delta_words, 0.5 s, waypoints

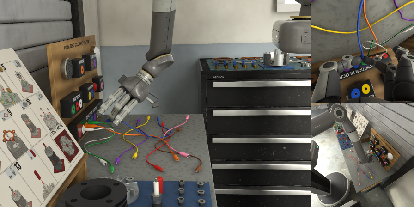R -165 346 1167, -63 71 -32, 5 -37 -93, 2, tips 0 -14 159, 30 96 176, 0 11 162, -30 95 176. Base. Camera 411, -1 24 97, 100 3 0

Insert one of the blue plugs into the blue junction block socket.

R left 33 down 1 away 15 tipnear 1 cw 9 close 2t500523482i500500500m500463469 B500500500
